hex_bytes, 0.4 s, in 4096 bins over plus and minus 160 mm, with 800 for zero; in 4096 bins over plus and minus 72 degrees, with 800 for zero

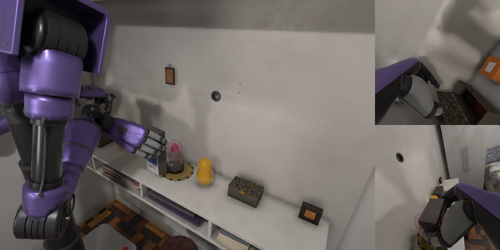R -163 566 989, 49 65 58, 77 -1 -64, 93, tips 27 21 218, 37 141 219, 6 141 219, -22 140 213, -48 139 191. L -593 563 1381, -13 90 42, -69 22 -69, 34, tips 27 -40 218, 26 -125 220, 11 -76 129, -17 -70 116, -37 -68 105. Camera 800, 0 43 90, 100 -1 0

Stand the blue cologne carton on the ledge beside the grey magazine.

9063CD98F8A880877388C800800800800800800800800800800800800800800800800800800800800800CAC800800800800800800800800800800800800800800800
